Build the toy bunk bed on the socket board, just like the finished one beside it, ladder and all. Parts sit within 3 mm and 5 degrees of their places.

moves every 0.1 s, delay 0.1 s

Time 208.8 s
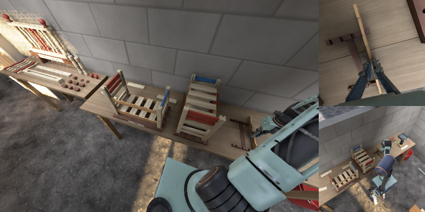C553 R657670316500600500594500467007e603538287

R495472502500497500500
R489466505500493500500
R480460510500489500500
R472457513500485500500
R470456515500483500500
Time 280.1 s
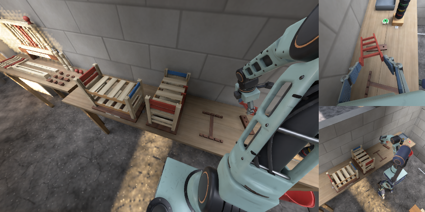C553 R626626346550587505510500401081e558509284

R454472499498491511500
R453471500498491510500
R453470500497491510500
R453470500497491510500
R454471501497491510500
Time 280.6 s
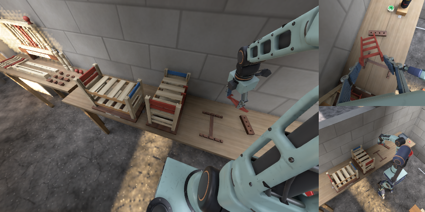C553 R601610345533594509527500404081e551502267

R452470500496490510500
R452470500496490510500
R453471500496491510500
R453471500495491510500
R453470500495491509500
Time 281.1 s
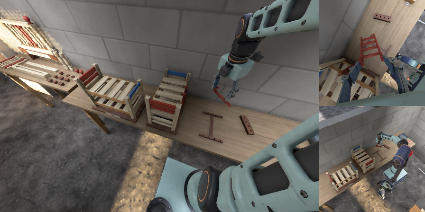C553 R576595345515599507543500410081e545500258

R452470500495490509500
R452470499495490509500
R452472499494491509500
R452475500494491509500
R449484500493490509500
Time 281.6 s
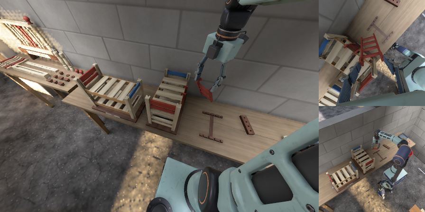C553 R551579344499600499558500419081e543500258

R448492499493489509500
R453500499493490508500
R461502499494492507500
R477502499
hold
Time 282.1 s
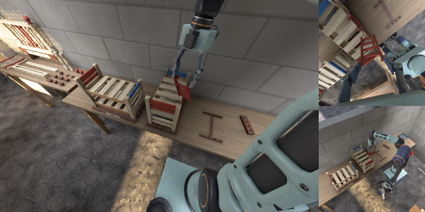C553 R525575344486598485572500430081e543501267

R500500499500500501500
hold
hold
B500503500
B500508500
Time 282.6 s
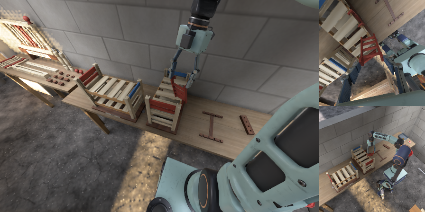C553 R523575344485598484572500431081e543501267

B500513500
B500518500
B501523499
B501527499
B501530500
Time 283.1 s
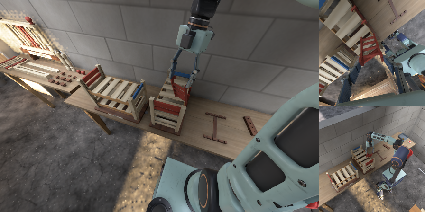C553 R523575344485598485572501431081e543501268

B500533500
B500535499
B501536499
B501537500
B501537500
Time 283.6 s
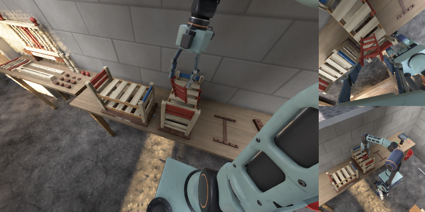C553 R523575344485598485572500431081e543501268

B500535499
B500532499
B500529500
B501527500
B501522500
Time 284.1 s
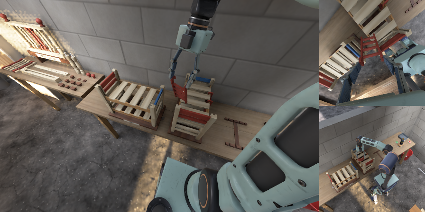C553 R523575344485598485572500431081e543501268

B500517500
B500512500
B500507499
hold
hold
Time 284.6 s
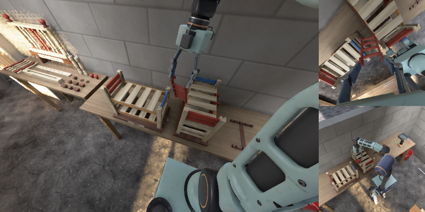C553 R523575344485598485572500431081e544501267

hold
hold
hold
R488484499499498501500
R474470498497495503500
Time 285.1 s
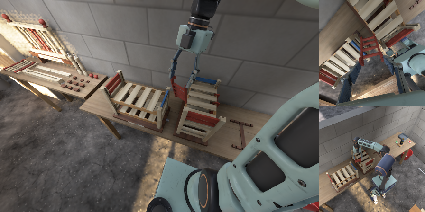C553 R523575344485598484573500431081e543501268

R460472498494492504500
R452482498492490506500
R447489498491489507500
R444493497490489507500
R443498497490489507500
